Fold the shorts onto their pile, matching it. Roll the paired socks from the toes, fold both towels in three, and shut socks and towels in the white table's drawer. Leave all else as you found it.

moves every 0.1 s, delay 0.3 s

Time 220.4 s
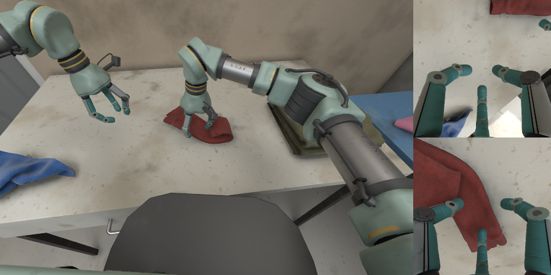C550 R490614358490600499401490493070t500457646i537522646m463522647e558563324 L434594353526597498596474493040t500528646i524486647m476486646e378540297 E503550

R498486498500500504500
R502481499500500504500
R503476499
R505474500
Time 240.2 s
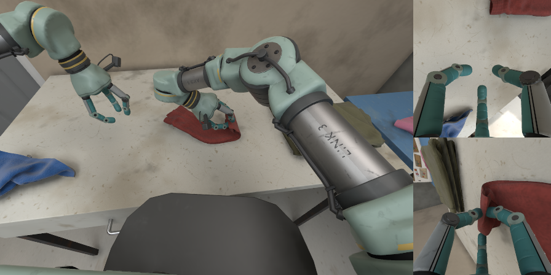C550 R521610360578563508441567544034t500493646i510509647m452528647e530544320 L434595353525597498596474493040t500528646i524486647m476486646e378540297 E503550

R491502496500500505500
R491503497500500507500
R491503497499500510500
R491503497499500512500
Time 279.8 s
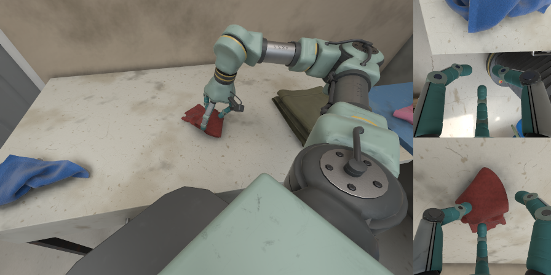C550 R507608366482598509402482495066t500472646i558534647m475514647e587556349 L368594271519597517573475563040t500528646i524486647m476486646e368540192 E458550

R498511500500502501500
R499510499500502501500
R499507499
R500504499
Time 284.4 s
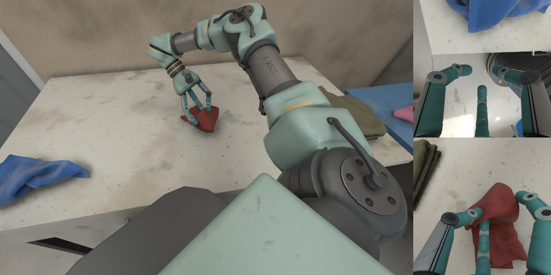C550 R501606370562566457425565491044t500491646i558534647m490511647e520542360 L368594271519597517573475563040t500528646i524486647m476486646e368540191 E458550

R500499500
hold
hold
hold
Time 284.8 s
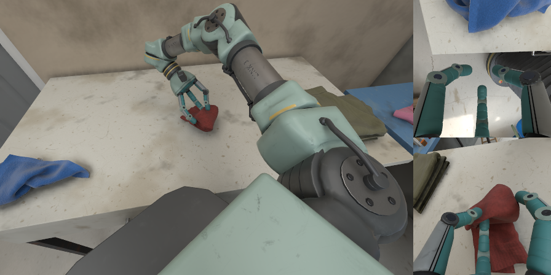C550 R500606370567558453430571488044t500491646i558534647m490511647e512542358 L368594271519597517573475563040t500528646i524486647m476486646e368540191 E458550

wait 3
R501500499499500500500
R501502499
R500503500499501500500
R499504501
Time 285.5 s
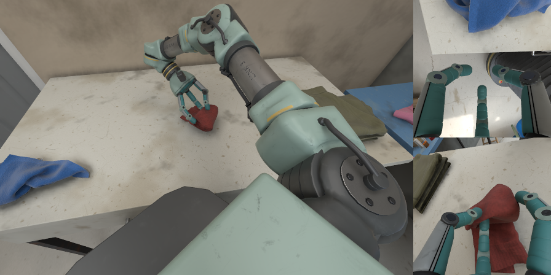C550 R500606370567557453431571488044t500491646i558534647m490511647e512542358 L368594271519597517573474563040t500528646i524486647m476486646e368540191 E458550

R498505502499502499500
R497505502
R496504502500502500500
R496503502
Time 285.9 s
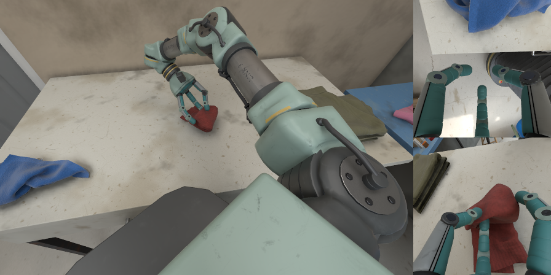C550 R500607371567557452431571488044t500491646i558534647m490511647e511543358 L368594271519597517573475563040t500528646i524486647m476486646e368540191 E458550

R495502503501502502500
R494502505
R493501506502501503500
R493501506502501503500
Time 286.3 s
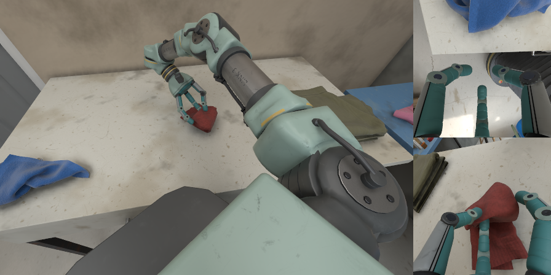C550 R498608372566557451431571489044t500491646i558534647m490511647e507546357 L368594271519597517573475563040t500528646i524486647m476486646e368540191 E458550

R493501506503502503500
R493502505503502503500
R493502505503502504500
R494501504504501505500
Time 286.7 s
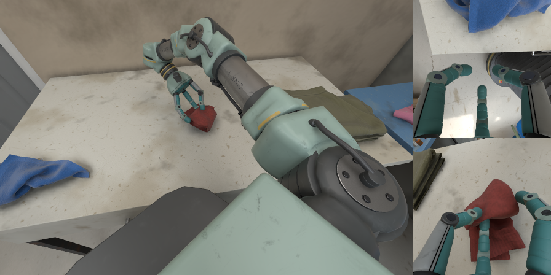C550 R495609374563560451428569492044t500492646i558534647m490511647e504548356 L368594271519597517573475563040t500528646i524486647m476486646e368540191 E458550

R494501504504501506500
R495501504505501506500
R495502504505501507500
R495502504505501507500
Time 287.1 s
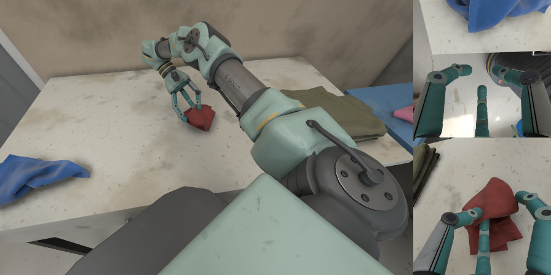C550 R493610377560564452425566495044t500492646i558534647m490511647e503549356 L368594271519597517573474563040t500528646i524486647m476486646e368540191 E458550

R496501503505501506500
R497500502504501505500
hold
hold
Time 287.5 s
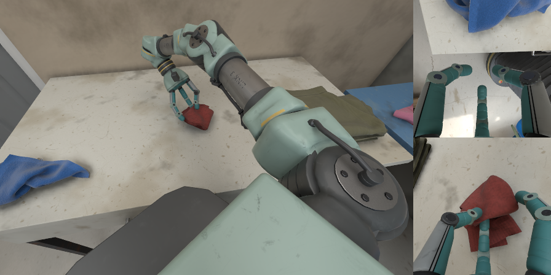C550 R490611378555570455421561499044t500492646i558534647m490511647e506549357 L368594271519597517573474563040t500528646i524486647m476486646e368540191 E458550

hold
hold
hold
hold
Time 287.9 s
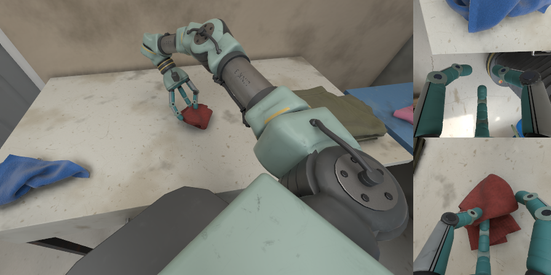C550 R489611379553573456419559501044t500492646i558534647m490511647e508548357 L368594271519597517573474563040t500528646i524486647m476486646e368540191 E458550

R502500498
R503500497
hold
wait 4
Rt500490499m490500500
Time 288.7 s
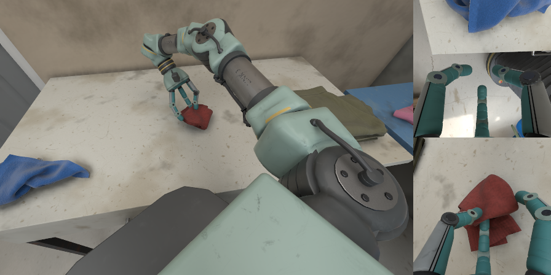C550 R490611379553573456419559501044t500492646i558534647m490511647e508548358 L368594271519597517573475563040t500528646i524486647m476486646e368540191 E458550

hold
Rt500488500m491501499
Rt500485501m491504499
Rm492505499
hold
Rm496502500
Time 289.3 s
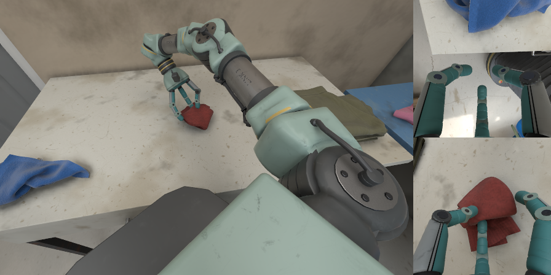C550 R490611379553573456419559501056t500480646i558534647m481511647e509548358 L368594271519597517573475563040t500528646i524486647m476486646e368540191 E458550

hold
hold
hold
R501498499501500501500
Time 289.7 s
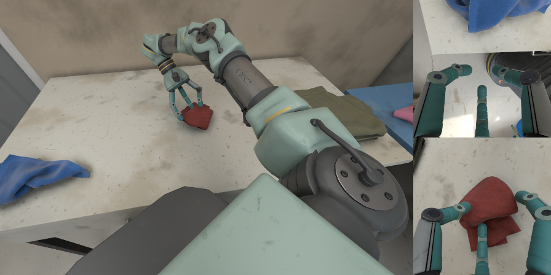C550 R490611379553573456419559501069t500470646i558534647m474515646e509548358 L368594271519597517573475563040t500528646i524486647m476486646e368540191 E458550

R497497500503500503500
R494495502506500506500
R492493503509500510500
R492490504511500512500
R495488502511499514500
R499486499510499514500
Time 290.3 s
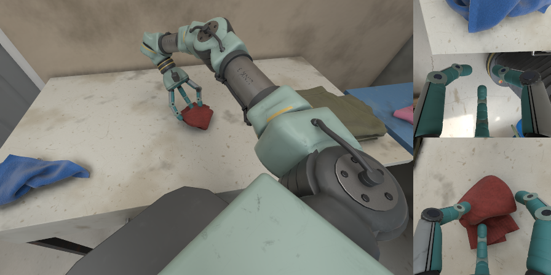C550 R488611379550576459417556503069t500470646i558534647m474515646e512547358 L368594271519597517573474563040t500528646i524486647m476486646e368540191 E458550

R503485497510498513500
R506483495510498513500
R508483494510498513500
R509483493509498513500
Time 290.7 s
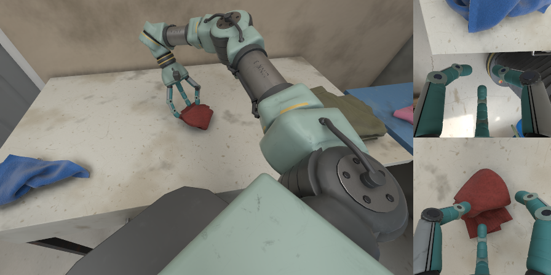C550 R486608380539586468410544508069t500470646i558534647m474515646e524544361 L368594271519597517573474563040t500528646i524486647m476486646e368540191 E458550

R510486492509498513500
R510489492509498512500
R512493491509497513500
R513496490510497514500
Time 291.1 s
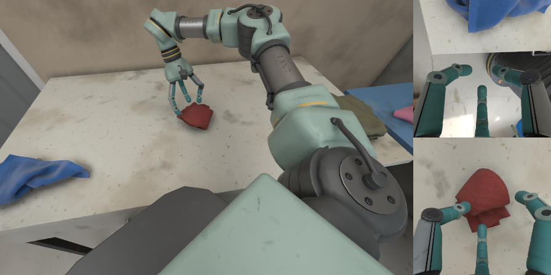C550 R488604379528594479405530510069t500470646i558534647m474515646e538542362 L368594271519597517573474563040t500528646i524486647m476486646e368540191 E458550

R514498489510496515500
R515499488511496516500
R516499488510496516500
R516500487510497515500
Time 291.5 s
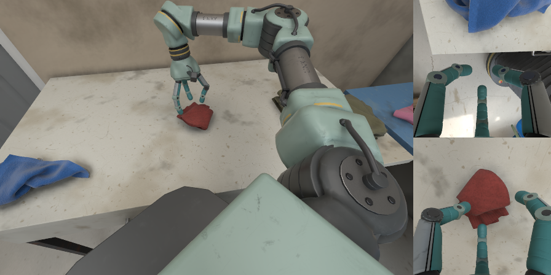C550 R491602377515598490402516509069t500470646i558534647m474515646e552544362 L368594271519597517573474563040t500528646i524486647m476486646e368540191 E458550

R514499489508497513500
R511500491506498510500
R507499494504498507500
hold
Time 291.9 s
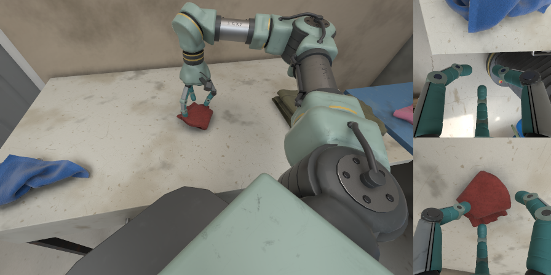C550 R494602374501600500400501506069t500470646i558534647m474515646e563547360 L368594271519597517573475563040t500528646i524486647m476486646e368540191 E458550

hold
hold
hold
hold
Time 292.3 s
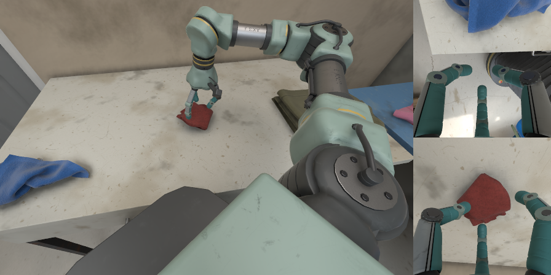C550 R497602372491599506400491504069t500470646i558534647m474515646e571550357 L368594271519597517573475563040t500528646i524486647m476486646e368540191 E458550

hold
hold
R499498500
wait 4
R502497501500497500500
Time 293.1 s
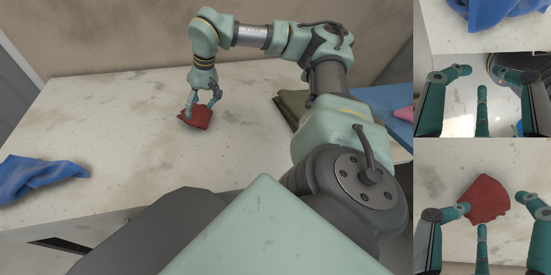C550 R496602372491599506400491504069t500470646i558534647m474515646e571550357 L368594271519597517573475563040t500528646i524486647m476486646e368540191 E458550

R503496504499494499500
R505494507498490499500
R505493510498487498500
R506492511498484498500
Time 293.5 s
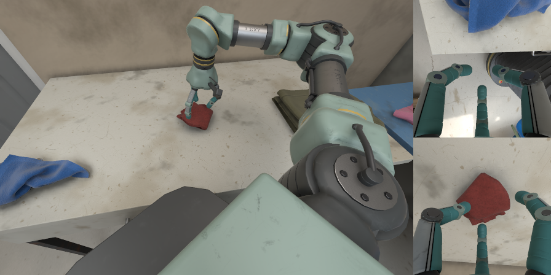C550 R496602373491599506400491502069t500470646i558534647m474515646e571550357 L368594271519597517573475563040t500528646i524486647m476486646e368540191 E458550

R506492513498482497500
R506493513497481497500
R506494512497481498500
R507496511498481500500
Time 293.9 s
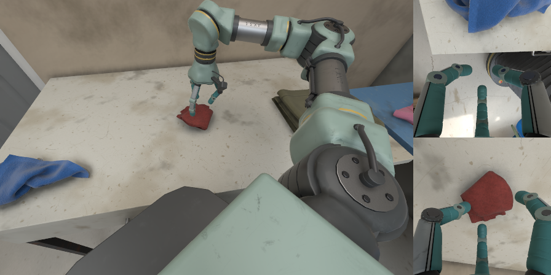C550 R498600376493600502401493486069t500470646i558534647m474515646e571548357 L368594271519597517573475563040t500528646i524486647m476486646e368540191 E458550

R507498511500481502500
R507499511500481503500
R507500511500480504500
R507501511500479505500
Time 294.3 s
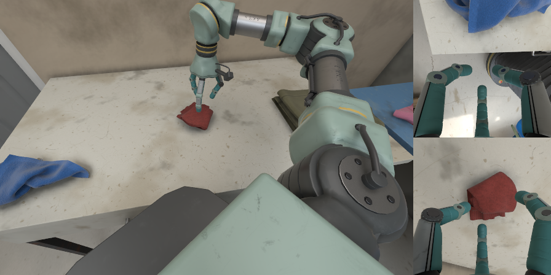C550 R500599380494600498405494469069t500470646i558534647m474515646e570547357 L368594271519597517573475563040t500528646i524486647m476486646e368540191 E458550

R507502511501477505500
R507503511501476505500
R507503511501476505500
R507503512500476506500
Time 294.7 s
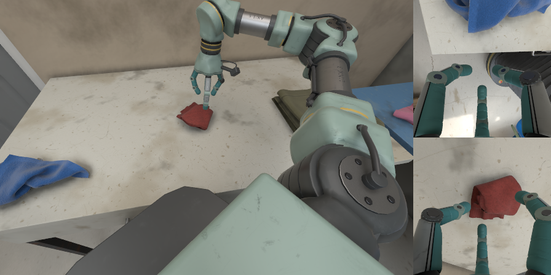C550 R502600384490599496416489447069t500470646i558534647m474515646e572547357 L368594271519597517573475563040t500528646i524486647m476486646e368540191 E458550

R507504512500475506500
R507504512500474506500
R507505511501474506500
R506505512501474506500
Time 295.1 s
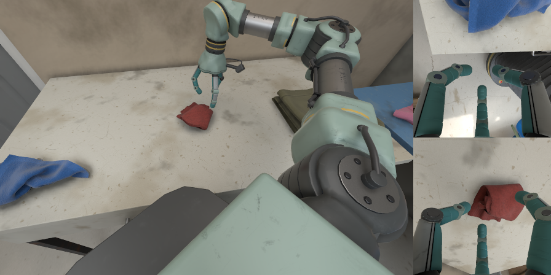C550 R504601387486599493434485427069t500470646i558534647m474515646e573548356 L368594271519597517573475563040t500528646i524486647m476486646e368540191 E458550

R506505511501474506500
R506505511500474506500
R506506511500474506500
R507506511500475506500
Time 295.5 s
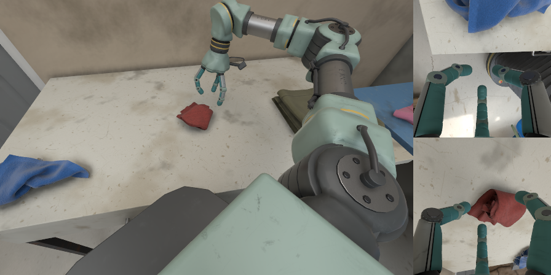C550 R506603391482598489457482411069t500470646i558534647m474515646e574549356 L368594271519597517573475563040t500528646i524486647m476486646e368540191 E458550

R506506510501476506500
R506505510501476505500
R506505509501477505500
R505505509500478505500
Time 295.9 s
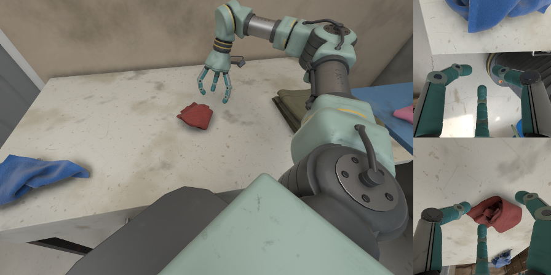C550 R508605395480596483484480403069t500470646i558534647m474515646e572550357 L368594271519597517573475563040t500528646i524486647m476486646e368540191 E458550

R505506509500479505500
R504505508500480505500
R505505508501481504500
R504504506501482504500
